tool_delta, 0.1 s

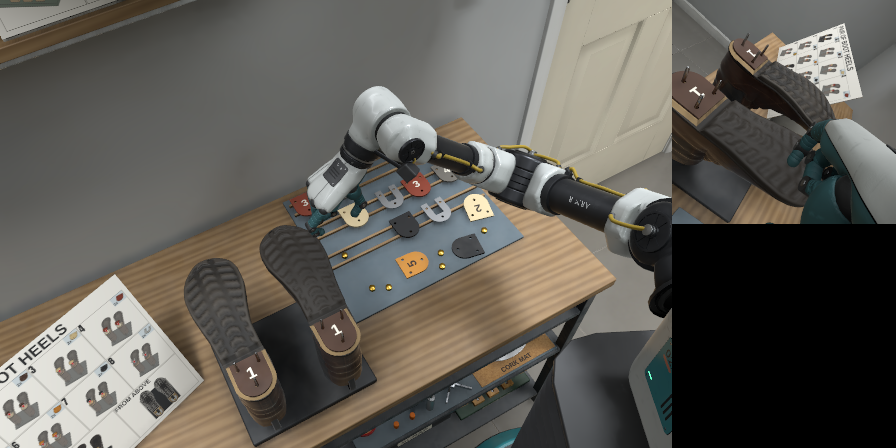R -62 868 636, -1 100 1, -84 0 -54, 37, tips 15 11 114, 15 82 115, 6 44 74, -10 40 65, -21 39 59. Base. Camera 1956, -6 81 59, 100 7 0

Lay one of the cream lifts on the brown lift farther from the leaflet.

R450468527499497501501t500500500i500500500m500500499r500500500l500500500 B500500500
